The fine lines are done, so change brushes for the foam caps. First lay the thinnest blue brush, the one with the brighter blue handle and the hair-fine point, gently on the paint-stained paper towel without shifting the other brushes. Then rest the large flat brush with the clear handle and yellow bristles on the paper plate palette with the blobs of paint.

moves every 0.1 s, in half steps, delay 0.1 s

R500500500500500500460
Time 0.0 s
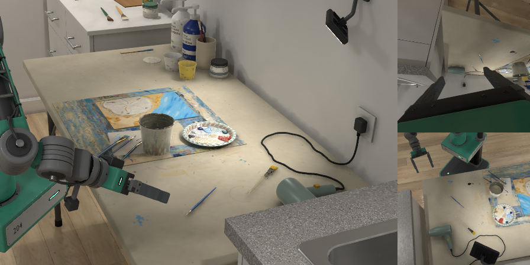C527 R480703571565558549430521568110e388613583

R502504506494494496460
R508510516482482490460
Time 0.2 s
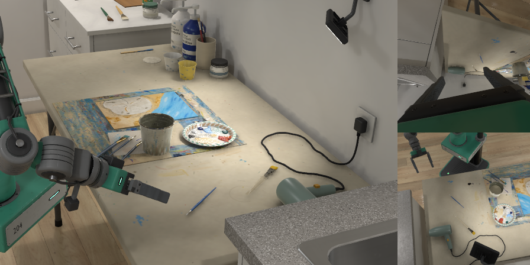C527 R480703571565558549430521568110e388613583

R513516528472470485500
R517520536464462481500
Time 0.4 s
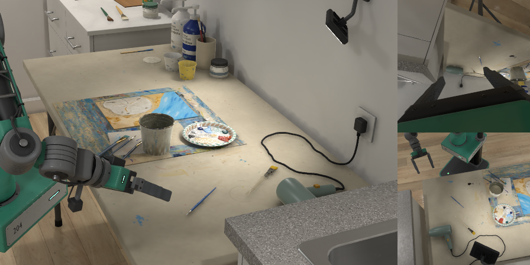C527 R481704573564559550426529560106e388613584

R519520542459458477460
R521522542459456475460
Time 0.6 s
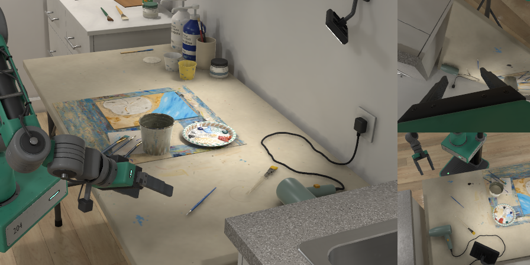C527 R483706577561561551421542545088e389613584

R519522540459454475460
R519522540459452475468
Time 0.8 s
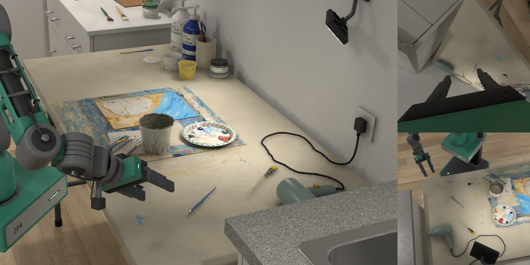C527 R484708580559563551420551530074e390613586

R519520542461452475500
R519522542463454475500
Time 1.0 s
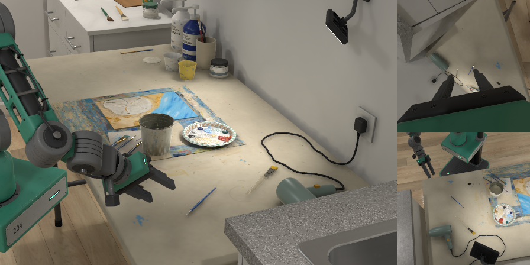C527 R487711585555566552422563503052e392614586

R519522540463454475500
R519522540463452475500
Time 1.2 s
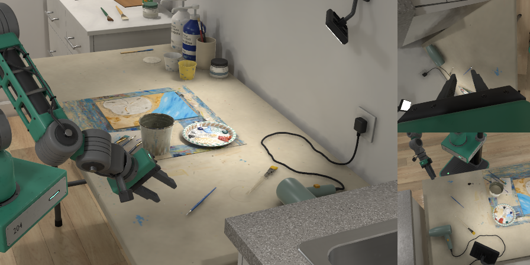C527 R489713589553567552429569482042e393614587

R519522540463450475500
R519520540465450475500
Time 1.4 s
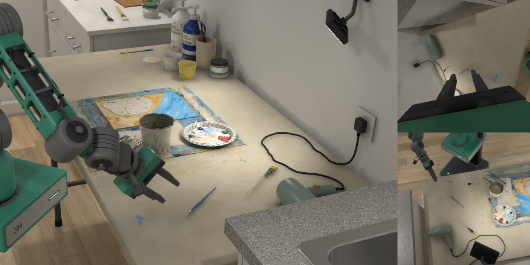C527 R491715594549570552440571462042e395614588

R519520540467450475500
R519522540467450475500
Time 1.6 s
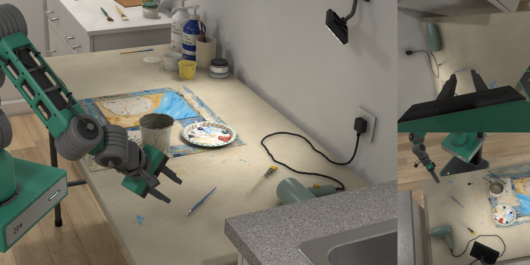C527 R493717598546572552455570444042e397615589

R519522540467448475500
R519520540467448475500
